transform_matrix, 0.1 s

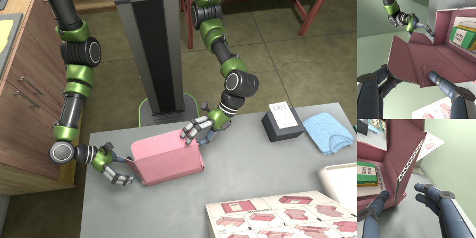R 550 -129 123, 60 76 -27, 71 -34 62, 54, tips 0 -66 146, 12 5 145, -12 4 144. L 484 89 215, 48 -85 -23, 12 32 -94, 48, tips 0 33 144, 12 -38 146, -12 -28 145. Base. Camera 709 51 819, -46 1 -89, 12 99 -5
right matrix: -0.374 0.710 0.597 0.550 0.557 -0.343 0.756 -0.129 0.742 0.615 -0.267 0.123; gripper: 0.054; thumb: 0.000 -0.066 0.146; index: 0.012 0.005 0.145; middle: -0.012 0.004 0.144
left matrix: -0.870 0.124 0.477 0.484 -0.420 0.323 -0.848 0.089 -0.260 -0.938 -0.229 0.215; gripper: 0.048; thumb: 0.000 0.033 0.144; index: 0.012 -0.038 0.146; middle: -0.012 -0.028 0.145
base: 0.000 0.000 0.000

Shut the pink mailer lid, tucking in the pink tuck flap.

right matrix: -0.386 0.696 0.605 0.549 0.574 -0.332 0.749 -0.128 0.722 0.636 -0.271 0.115; gripper: 0.065; thumb: 0.000 -0.078 0.143; index: 0.012 0.005 0.144; middle: -0.012 0.005 0.144
left matrix: -0.817 0.313 0.484 0.476 -0.345 0.407 -0.846 0.085 -0.462 -0.858 -0.224 0.206; gripper: 0.032; thumb: 0.000 0.031 0.145; index: 0.012 -0.031 0.146; middle: -0.012 -0.030 0.146
